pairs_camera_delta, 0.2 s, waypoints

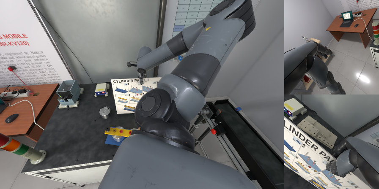R -7 -88 751, 4 86 51, -12 -51 85, 0, tips 17 37 123, 24 51 123, 6 50 123, -14 43 56. L -494 313 -124, 0 70 71, 93 26 -25, 96, tips 17 13 122, 29 -106 123, 6 -107 125, -18 -107 121. Base. Head -69 45. Camera 782, 0 -70 -71

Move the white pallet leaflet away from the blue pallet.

R: position x=+0 y=+21 z=+20 rotation rx=+0.2 ry=+0.0 rz=+0.1 thumb thumb_x=+4 thumb_y=+24 thumb_z=-10 index index_x=-1 index_y=-12 index_z=-6 middle middle_x=+0 middle_y=-9 middle_z=-5 ring ring_x=+0 ring_y=+0 ring_z=+0 | L: position x=+0 y=+1 z=+0 | base forward=+0 left=+0 turn_left=+0.0 | head pan=+0.1 tilt=+0.1
